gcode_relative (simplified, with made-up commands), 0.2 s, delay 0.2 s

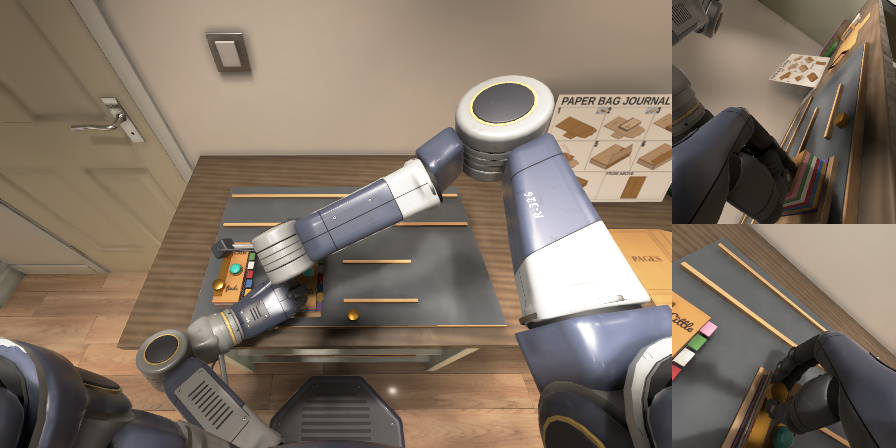R 400 86 957, 0 0 -100, 100 0 0, 15, tips 17 30 125, 24 60 125, 7 61 126, -10 43 56, -22 42 51. L 302 69 947, 53 -40 -75, -25 77 -59, 0, tips 21 -44 80, 17 -48 124, 6 -44 74, -10 -40 66, -22 -39 59. Base. Head 0 54. Camera 105 1 1479, 59 0 -81, 0 -100 0

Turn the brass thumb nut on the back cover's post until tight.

T1 G91 G1 X0.0 Y0.0 Z0.0 A0.0 B0.0 C0.0 S1.5
T1 M100 (thumb) -0.2 -11.9 3.6
T1 M100 (index) 0.9 6.3 1.9
T1 M100 (middle) 0.8 7.3 2.9
